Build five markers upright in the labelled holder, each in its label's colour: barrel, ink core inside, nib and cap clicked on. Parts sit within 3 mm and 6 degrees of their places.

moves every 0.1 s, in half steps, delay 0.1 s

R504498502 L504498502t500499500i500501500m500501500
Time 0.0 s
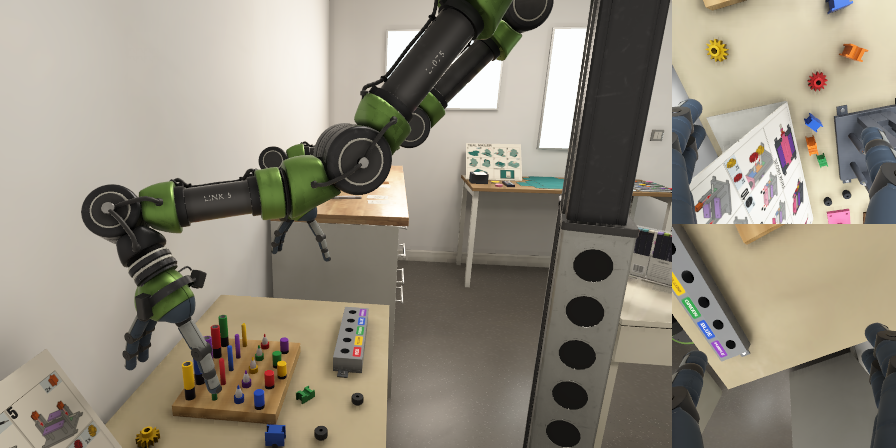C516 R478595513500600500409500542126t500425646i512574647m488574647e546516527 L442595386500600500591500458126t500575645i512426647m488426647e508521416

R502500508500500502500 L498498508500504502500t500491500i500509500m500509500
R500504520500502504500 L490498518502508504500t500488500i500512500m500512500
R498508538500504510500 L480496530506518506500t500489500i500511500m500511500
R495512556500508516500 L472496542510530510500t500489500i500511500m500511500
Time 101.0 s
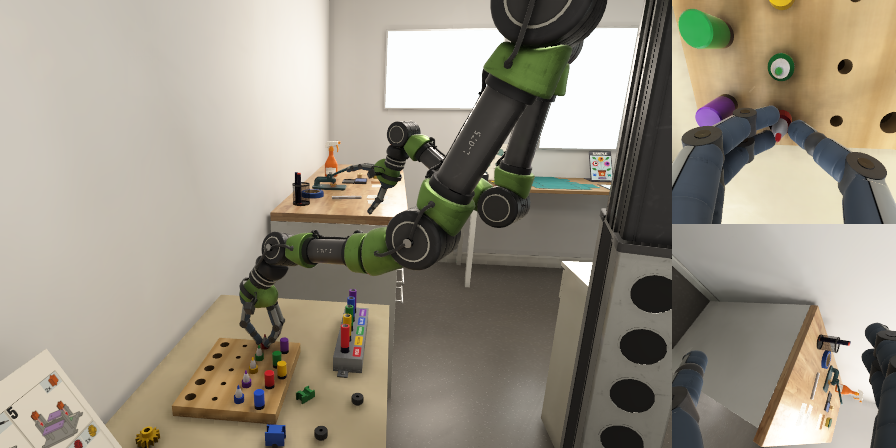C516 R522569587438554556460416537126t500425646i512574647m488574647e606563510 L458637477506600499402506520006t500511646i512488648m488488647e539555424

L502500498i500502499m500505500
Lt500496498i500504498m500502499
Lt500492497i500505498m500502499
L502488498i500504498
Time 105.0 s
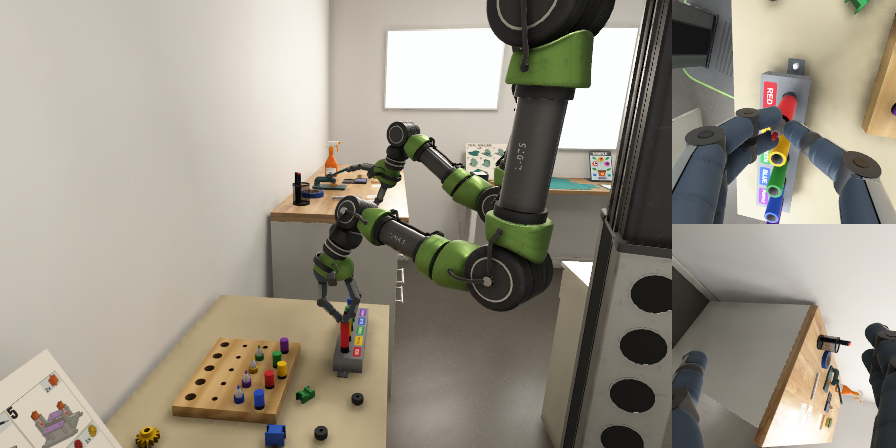C516 R521569587438554556460416537126t500425646i512574647m488574647e606563510 L505617469517598495402517512002t500508645i512490647m488489647e568564403

hold
L500500498
hold
hold
hold
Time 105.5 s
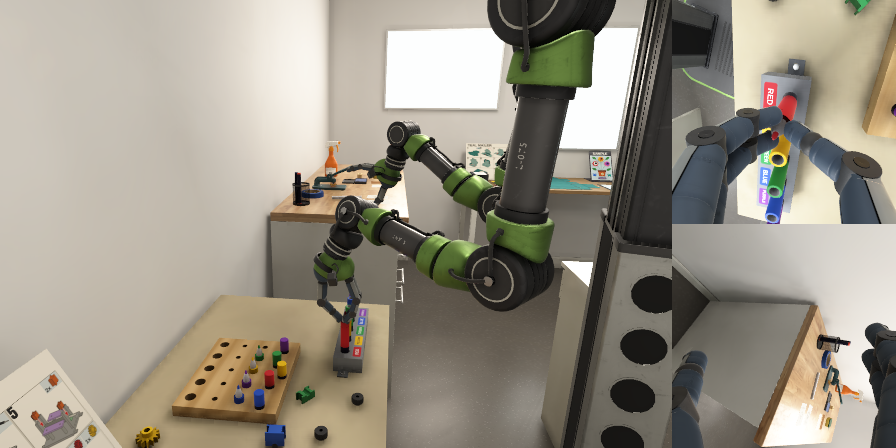C516 R521569587438554556460416537126t500425646i512574647m488574647e606563510 L505617469517598495402517512002t500508645i512490647m488489647e568564403

L502498498
hold
hold
hold
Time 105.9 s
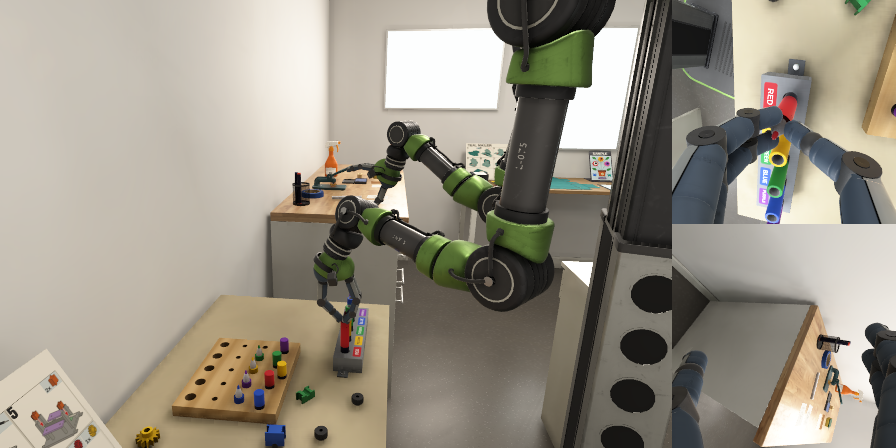C516 R521569587438554556460416537126t500425646i512574647m488574647e606563510 L505617469517598495402517512002t500508645i512490647m488489647e568564403

hold
L502500498t500498499i500502499m500502499
L502502498t500499500i500501500m500500501
Lt500502500i500498500m500498500
L502502500t500503500i500497500m500497500
Lt500504500i500495500m500495500
Lt500509500i500491500m500491500
L502502498t500513500i500486500m500485500
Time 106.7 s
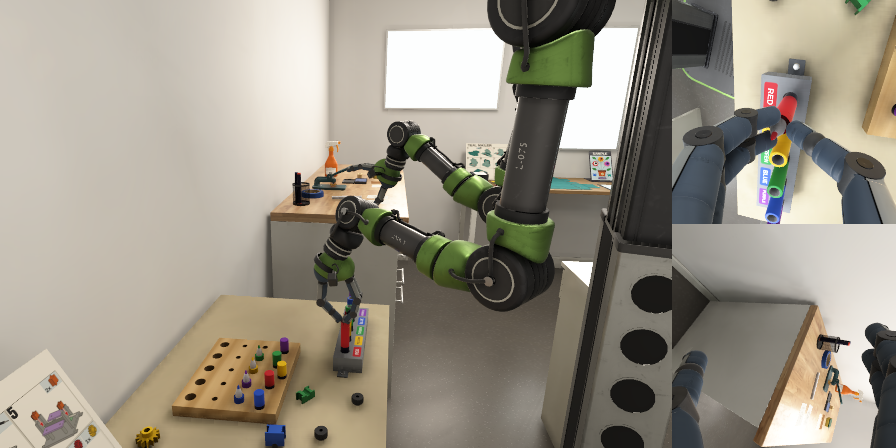C516 R522569587438554556460416537126t500425646i512574647m488574647e606563510 L505617469517598495402517512008t500512645i512487647m488486647e568564403

Li500486499m500485499
Li500493500m500494500
Li500499500m500501500
Li500502500
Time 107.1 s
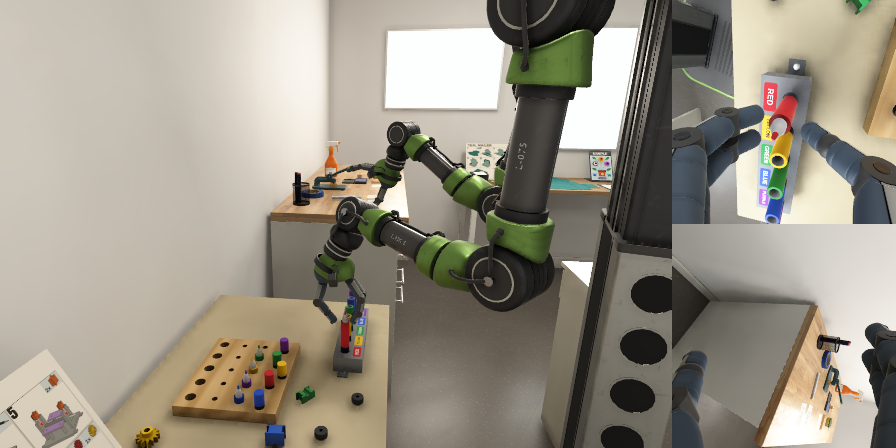C516 R521569587438554556460416537126t500425646i512574647m488574647e606563510 L505617469517598495402517512033t500523645i512474646m488473646e568564403

Lm500503500
L502484498i500502500m500502500
L502458498
L494426496
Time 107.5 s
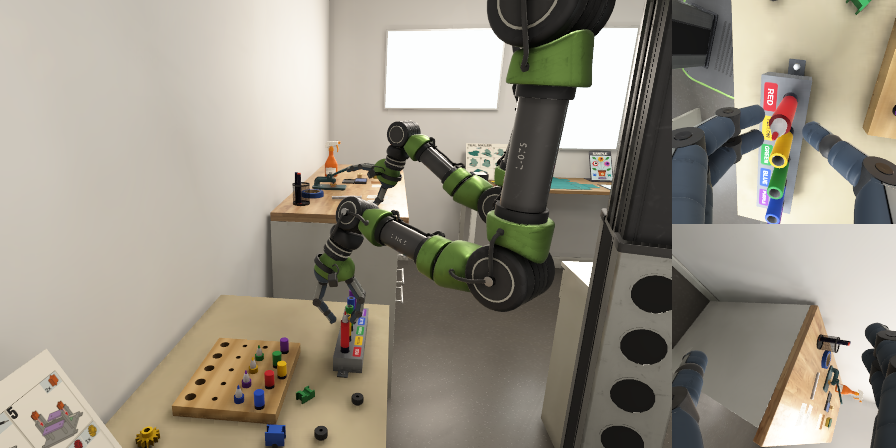C516 R521569587438554556460416537126t500425646i512574647m488574647e606563510 L505616469517598495402517512030t500524645i512476646m488477646e568564403

L478402492
L448406481500500502500
L414432471502500504500
L384464461502498506500
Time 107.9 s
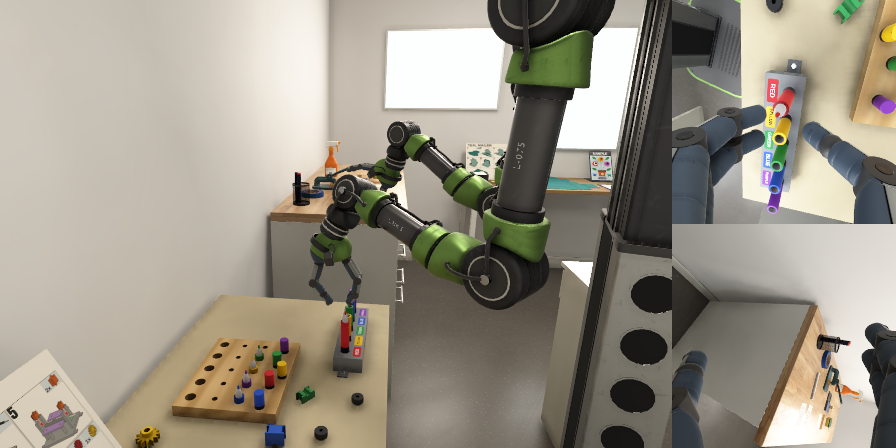C516 R522569587438554556460416537126t500425646i512574647m488574647e606563510 L500602467516599495402516512030t500524645i512477647m488477646e565563406

L368486455502498508500
L363502452502498508500
L363516452504500508500
L370538455504500508500
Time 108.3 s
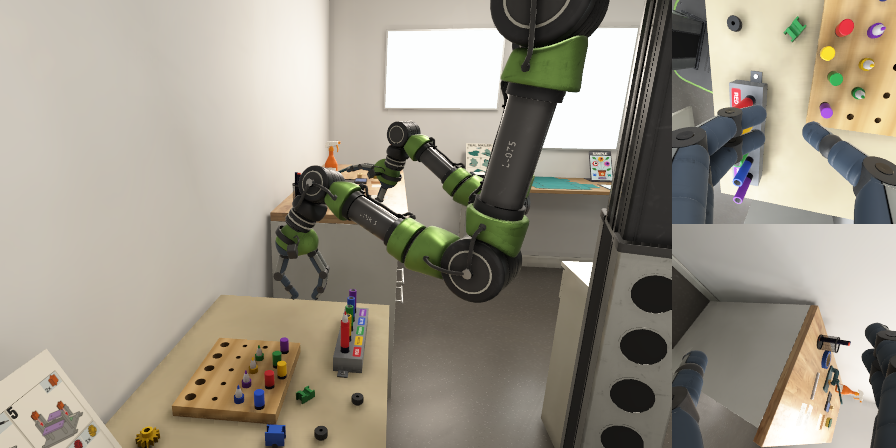C516 R521569587438554556460416537126t500425646i512574647m488574647e606563510 L482600462513599497402514512030t500524645i512477647m488477646e558562410

L384564459504498510500
L408590467
L434612475502498508500
L458614484502500508500
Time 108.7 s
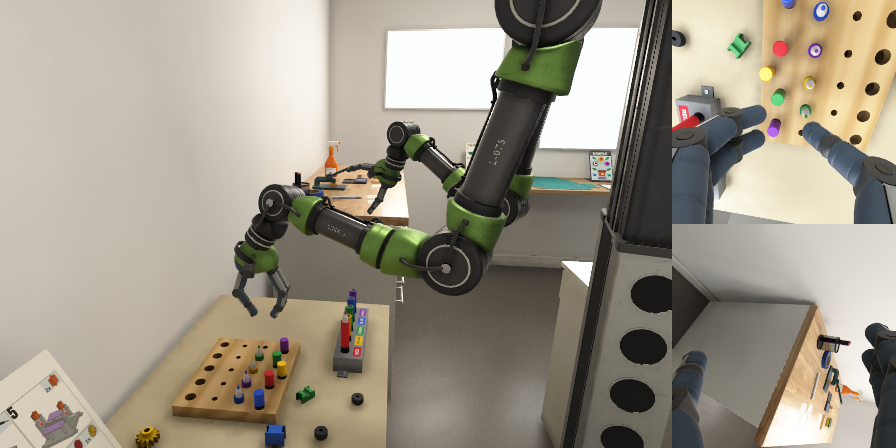C516 R521569587438554556460416537126t500425646i512574647m488574647e606563510 L460611454509600499401509511030t500524645i512477647m488477646e548560412

L480602490502500506500
L492574496
hold
hold
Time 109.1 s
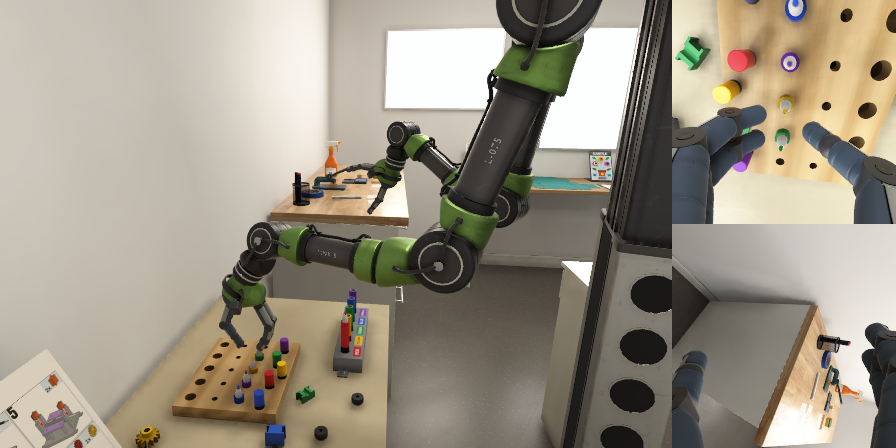C516 R521569587438554556460416537126t500425646i512574647m488574647e606563510 L456626453507600499401507511030t500524645i512477647m488477646e546560413

L502504500
hold
hold
hold
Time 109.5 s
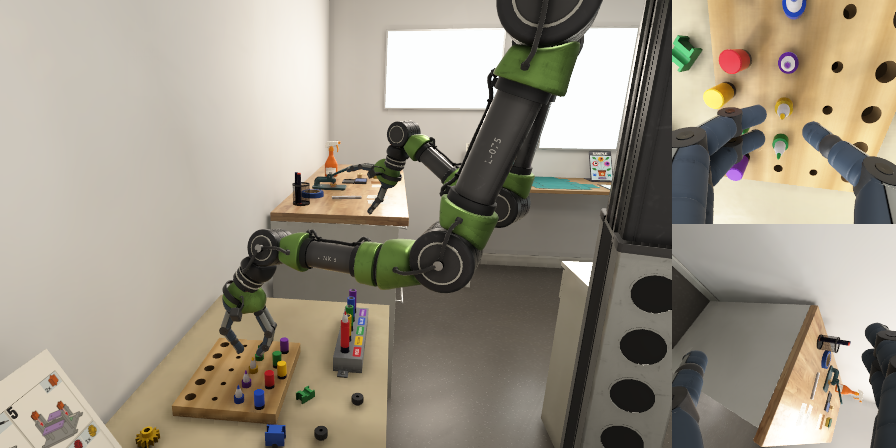C516 R521569587438554556460416537126t500425646i512574647m488574647e606563510 L456628453506600499401506511030t500524645i512477647m488477646e546560413

hold
L502522498t500495500i500505500m500505500
L502542498
L502552498t500495500i500505500
L502546500t500495500i500505500m500505500
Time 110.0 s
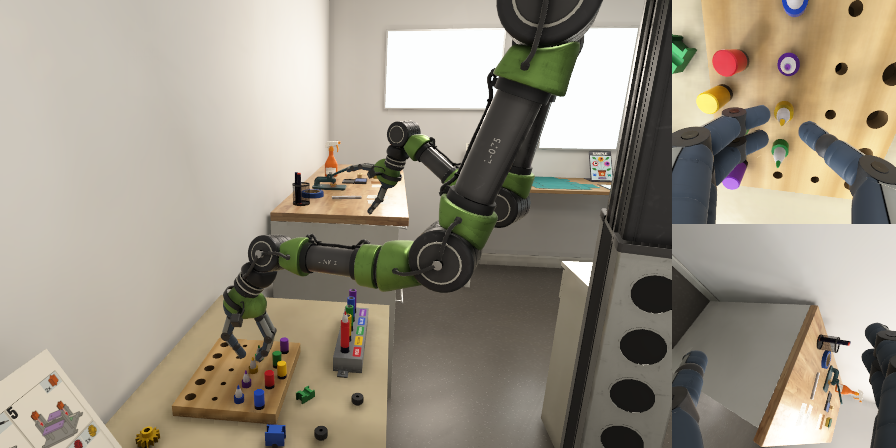C516 R522569587438554556460416537126t500425646i512574647m488574647e606563510 L456632453507600499401507511022t500520645i512481647m488481646e546560413

L502530498500500502500t500495500i500505500m500505500
Lt500495500i500505500
Lt500495500i500505500m500505500
Lt500495500i500505500m500505500
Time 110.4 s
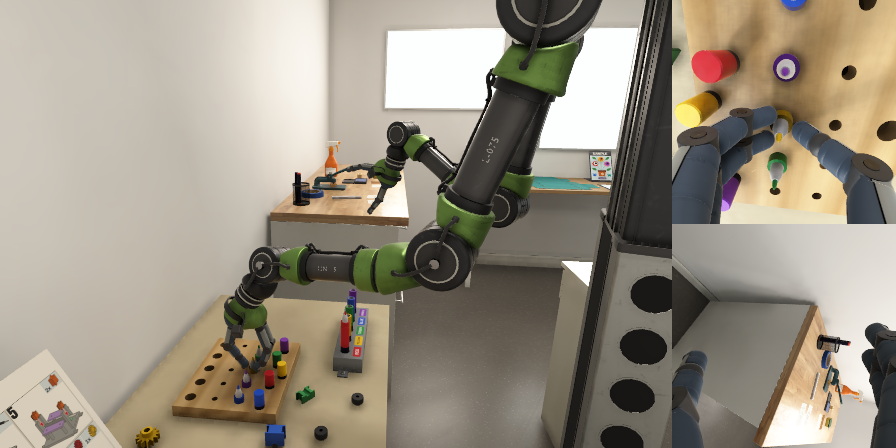C516 R521569587438554556460416537126t500425646i512574647m488574647e606563510 L456637453506600499401506511012t500515645i512486647m488486646e545559413

Lt500495500i500505500m500505500
Lt500497500i500505500m500505500
Lt500501500i500506500m500501500
Lt500496499i500503499m500502499
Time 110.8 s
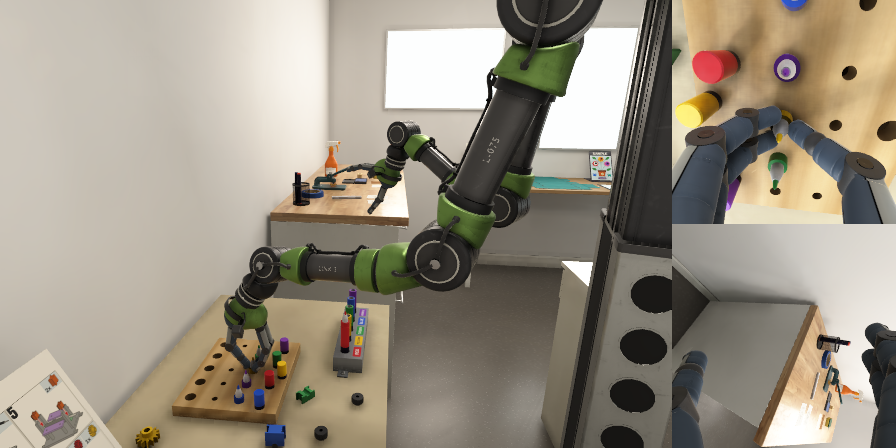C516 R522569587438554556460416537126t500425646i512574647m488574647e606563510 L456637453506600499401506511005t500512646i512489648m488489647e545559413

L502488500t500494497i500503498m500503498
L502466500
L506436502t500495498
L516406508t500498499
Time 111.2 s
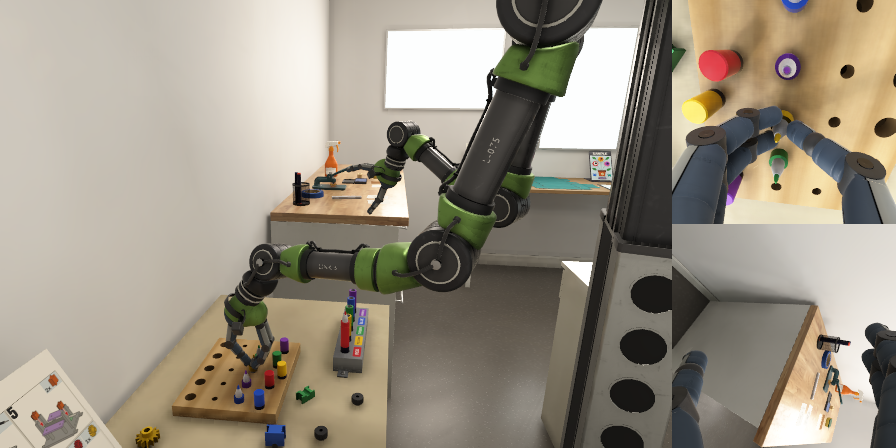C516 R521569587438554556460416537126t500425646i512574647m488574647e606563510 L456634453506600499401506511004t500510645i512490647m488489647e546560413

L538396516500500498500
L562402531
L584424541500502494500t500497499i500504498
L597446551500502494500t500496499m500504498
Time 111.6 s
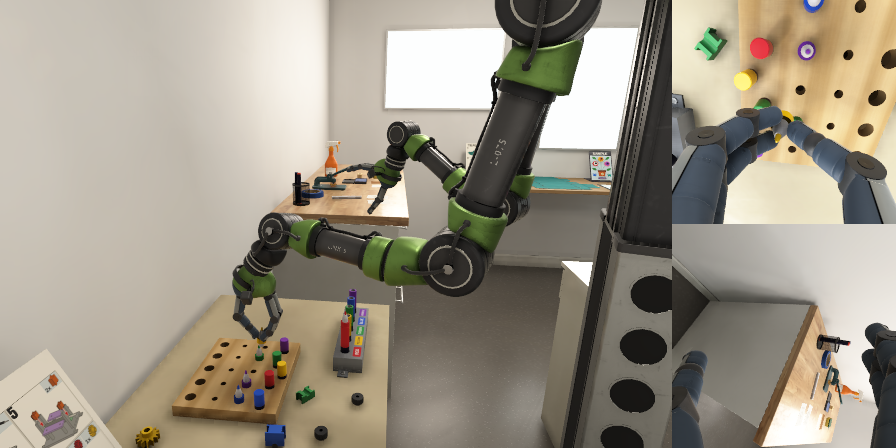C516 R522569587438554556460416537126t500425646i512574647m488574647e606563510 L464617457506600499401506511004t500511645i512490647m488489647e552561411

L607466555500502492500
L613480559
L613490559498502494500
L615496559498502494500
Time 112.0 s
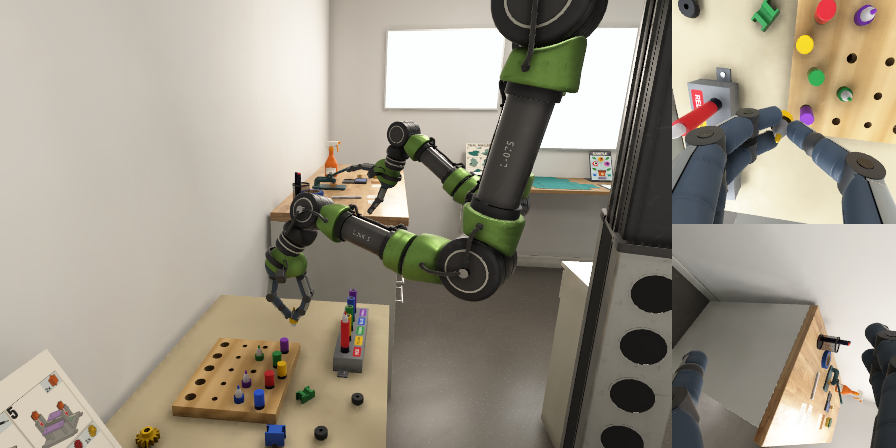C516 R521569587438554556460416537126t500425646i512574647m488574647e606563510 L482612467510600499401510512004t500511645i512490647m488489646e560563409

L613498559500502494500
L611498557500500494500
L599498551500500494500
L584500541
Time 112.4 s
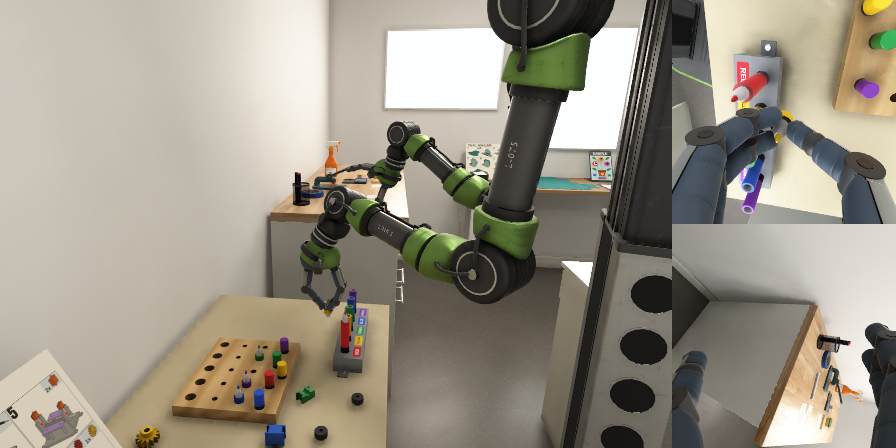C516 R522569587438554556460416537126t500425646i512574647m488574647e606563510 L500612477512599498402512513004t500511645i512490647m488489646e564563408

L560500529
hold
L514498506
hold
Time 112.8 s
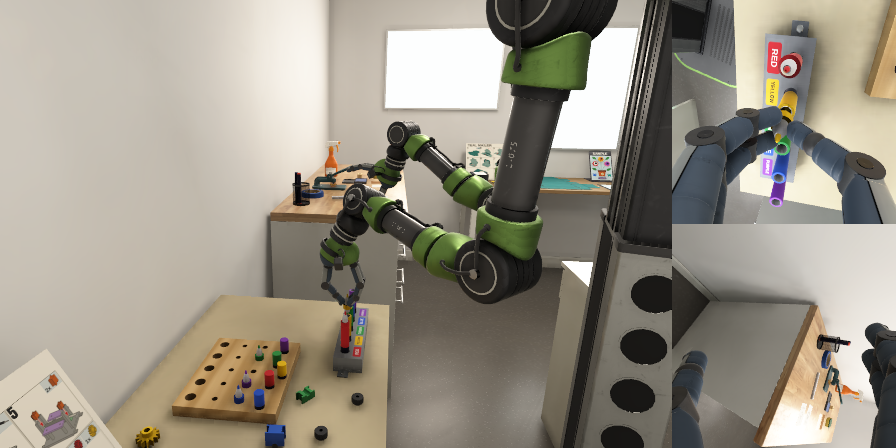C516 R522569587438554556460416537126t500425646i512574647m488574647e606563510 L507612480513599498402514513004t500511645i512490647m488489646e565563408

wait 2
L500506498502500502500
L500514498502500504500
L500520498
L500522498
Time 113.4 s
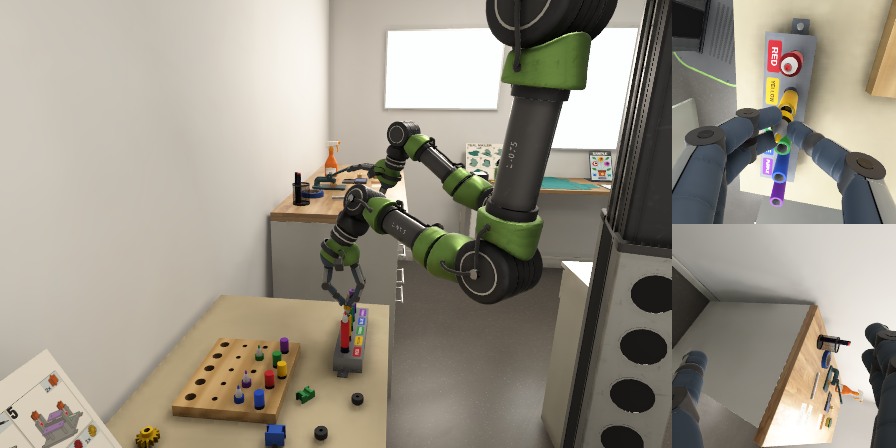C516 R522569587438554556460416537126t500425646i512574647m488574647e606563510 L507613481513599499402513513004t500511645i512490647m488489646e565563407

L502528498
L502534498
L502536498
L502536498
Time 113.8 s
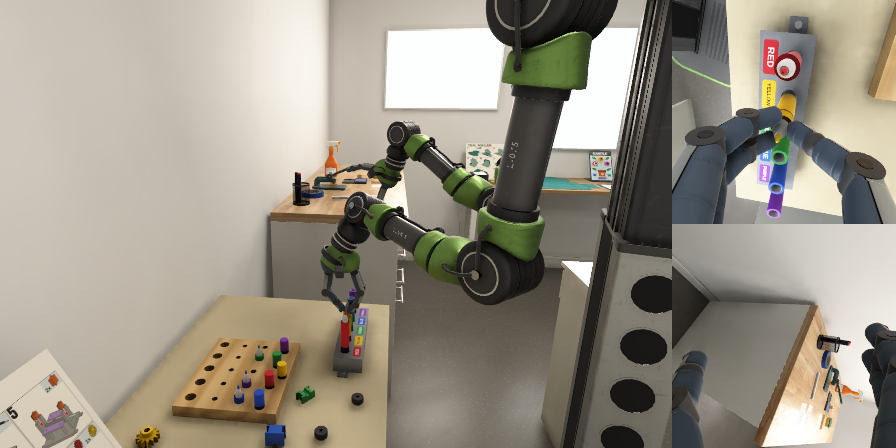C516 R522569587438554556460416537126t500425646i512574647m488574647e606562510 L507617481512599499402512513004t500510645i512489647m488488646e565563407

L504536496
L504530496
L504514494
L504498494
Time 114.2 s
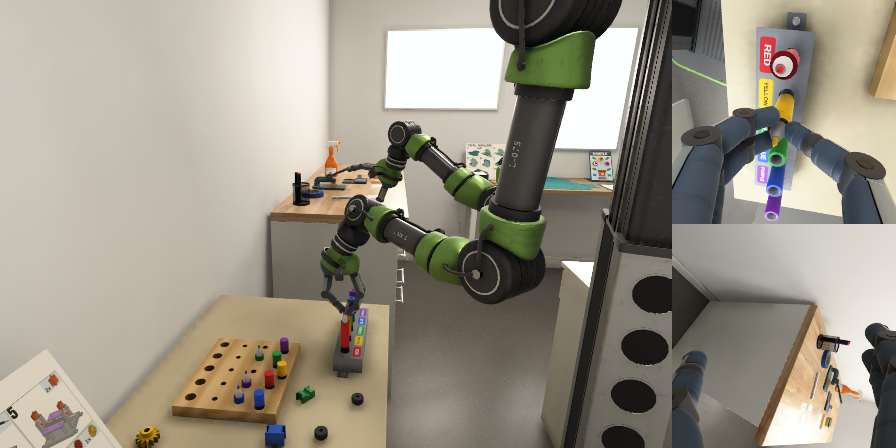C516 R522568587438554556460416537126t500425646i512574647m488574647e606562510 L507618481511599500401511513004t500508644i512488646m488487646e565563407

L504494496498500500500
hold
hold
hold
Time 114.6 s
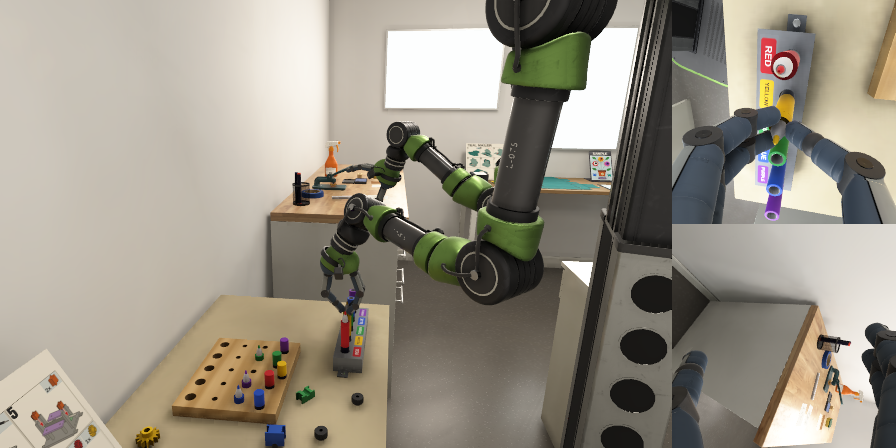C516 R521569588438555556460416537126t500425646i512574647m488574647e606563510 L507618481512599499402512513004t500509644i512489647m488488647e565563407

L504500496
hold
hold
hold
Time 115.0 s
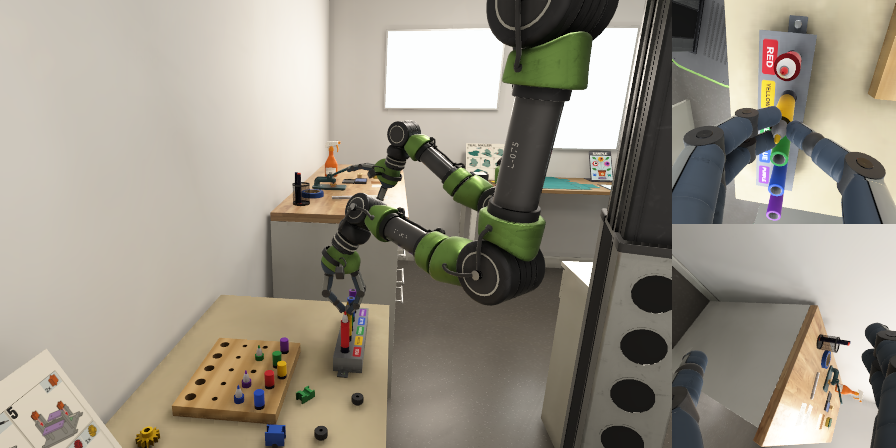C516 R522569587438554556460416537126t500425646i512574647m488574647e606563510 L507617481511599499402511513004t500510645i512489647m488488646e566563407

Lt500498499i500503499m500503499
Lt500505500i500497500m500498500
L502500498t500512501i500490500m500491500
Lt500514501i500488500m500489500
hold
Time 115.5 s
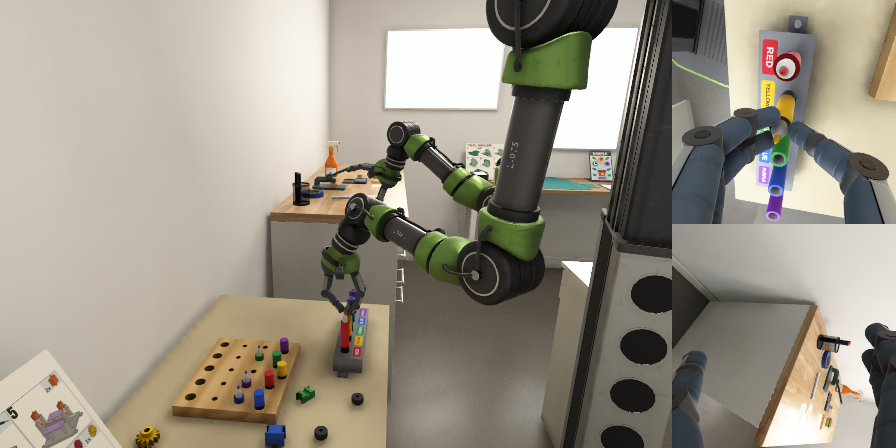C516 R522569587438554556460416537126t500425646i512574647m488574647e606563510 L507618481512599499402512513010t500514645i512487647m488486646e566563407

Lt500505500
hold
hold
hold
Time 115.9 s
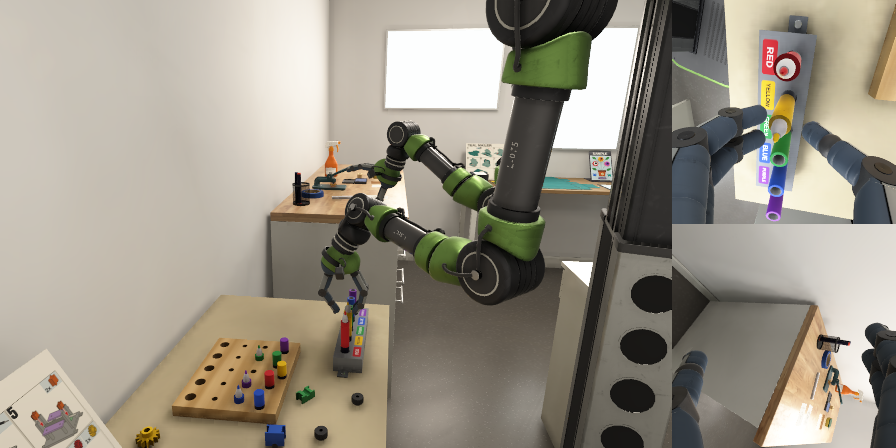C516 R522569587438554556460416537126t500425646i512574647m488574647e606563510 L507618481511599499402512513030t500524646i512477647m488477647e566563407

hold
L500484498
L500458498
L492428496
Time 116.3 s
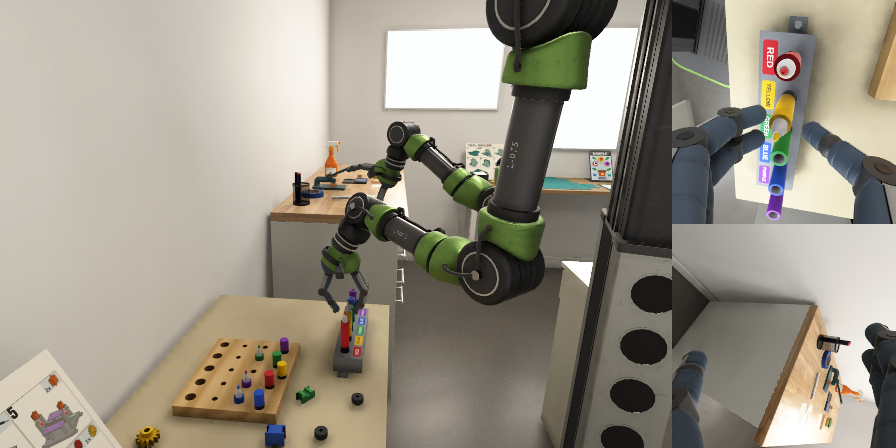C516 R522569587438554556460416537126t500425646i512574647m488574647e606563510 L507615480512599499402512513030t500524646i512477647m488477647e566563407

L478402492
L450406481
L412432471500500502500
L384464461
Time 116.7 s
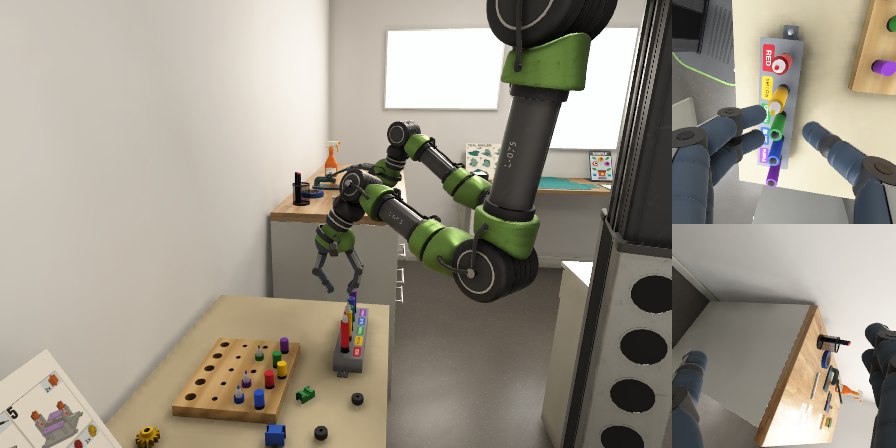C516 R522569587438554556460416537126t500425646i512574647m488574647e606563510 L500601478511599499401511513030t500524646i512477647m488477647e563563410

L366484457500498504500
L361500452500498504500
L361514452500498506500
L370536455
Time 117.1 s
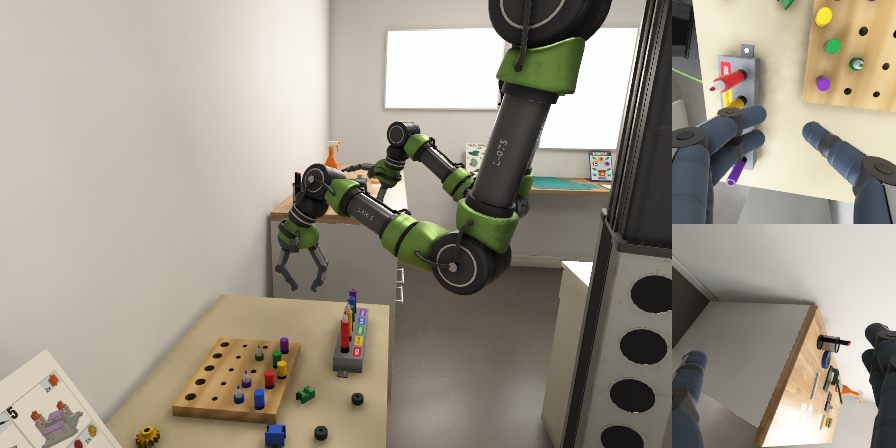C516 R521569587438554556460416537126t500425646i512574647m488574647e606563510 L480600472510599499401510512030t500524646i512477647m488477647e556562414

L382562459500498506500
L404590467502498506500
L430612475
L456614484502500506500
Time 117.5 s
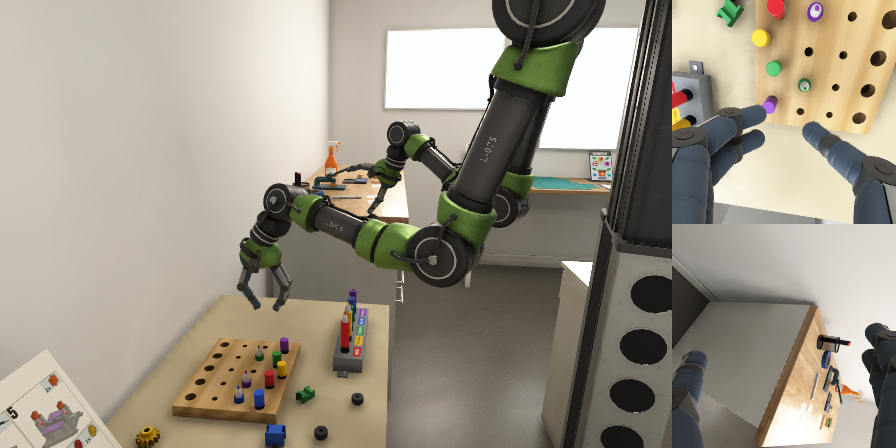C516 R521569587438554556460416537126t500425646i512574647m488574647e606563510 L461611466508600499401508511030t500524646i512477647m488477647e547559416

L478600492
L492574496
L500542498
hold
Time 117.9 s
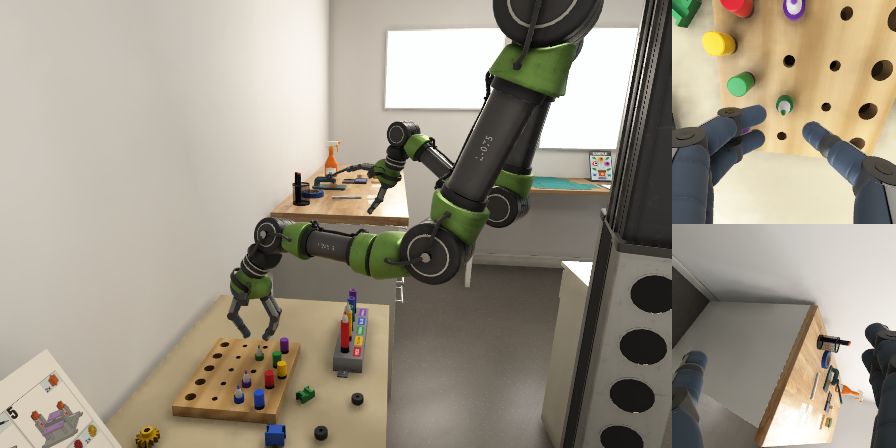C516 R521569587438554556460416537126t500425646i512574647m488574647e606563510 L457627465506600500401506511030t500524646i512477647m488477647e544558417

hold
hold
hold
L502522500t500495500i500504500m500504500
